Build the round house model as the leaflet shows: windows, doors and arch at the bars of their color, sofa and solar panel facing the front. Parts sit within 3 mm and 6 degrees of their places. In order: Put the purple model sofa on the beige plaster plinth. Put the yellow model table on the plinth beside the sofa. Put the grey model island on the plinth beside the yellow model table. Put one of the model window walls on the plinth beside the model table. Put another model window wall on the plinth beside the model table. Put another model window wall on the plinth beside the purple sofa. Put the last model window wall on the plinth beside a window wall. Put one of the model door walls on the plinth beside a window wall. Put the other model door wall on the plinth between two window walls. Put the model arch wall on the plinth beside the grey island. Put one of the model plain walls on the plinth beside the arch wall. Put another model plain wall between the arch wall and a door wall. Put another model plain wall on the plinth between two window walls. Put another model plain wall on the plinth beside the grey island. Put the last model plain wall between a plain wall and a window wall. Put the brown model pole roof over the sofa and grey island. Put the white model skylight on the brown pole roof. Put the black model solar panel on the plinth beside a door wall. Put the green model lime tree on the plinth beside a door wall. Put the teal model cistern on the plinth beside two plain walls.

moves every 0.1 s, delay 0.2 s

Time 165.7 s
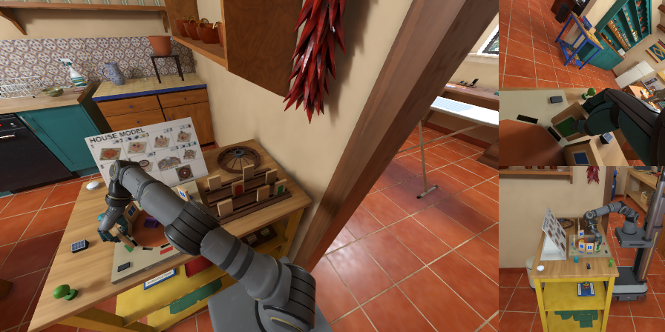C539 R401629319499600497449497414007t513533605i518554607m503552606e475579297

R503503503499498500500
R502506502
R501508501
R501508501
R501506501
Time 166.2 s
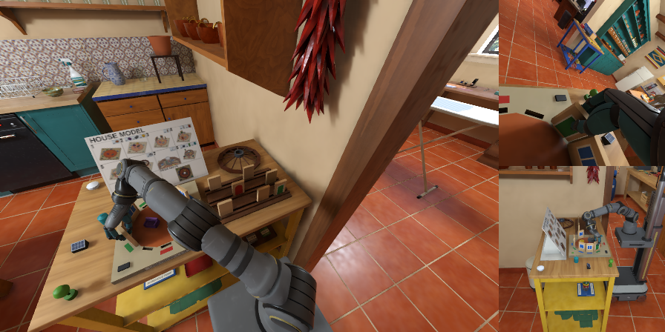C539 R402631321498600495452494413007t513533605i518554607m503552606e475581300

hold
hold
R501500500
hold
hold
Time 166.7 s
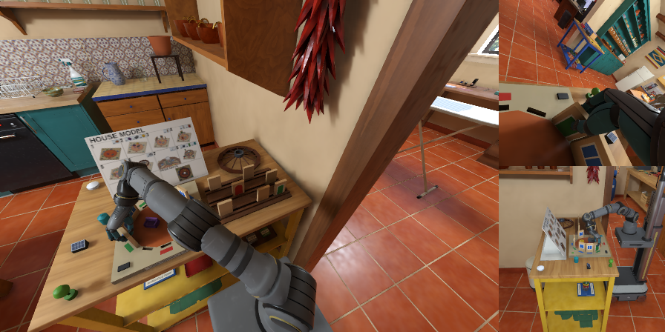C539 R402633321498600495452494413007t513533605i518554607m503552606e475581300

hold
Rt499502499i500497499m500497499
Rt499500500i500499500m500499500
Rt500499500i500501500m500501500
R501498501t500499500i500502500m500502500
R501491501t500499500i500503500m500503500
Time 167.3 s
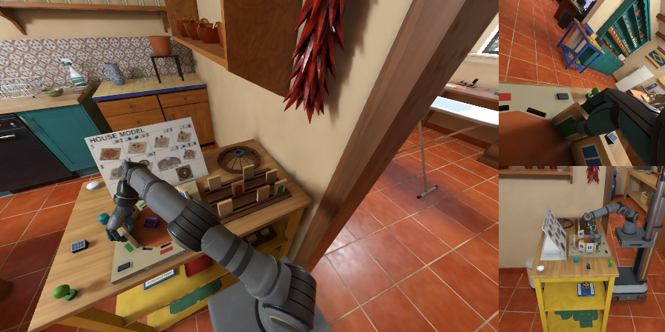C539 R402633321498600495452494413009t513532605i519554607m503553606e475581300

R501482501t500498500i500503500m500503500
R502474501t500490499i500506499m500507499
R505470502500502500500t500488499i499506499m500508499
R518473508500508500500i499503499m500505499
R532479514500514500500i499500500m500500499
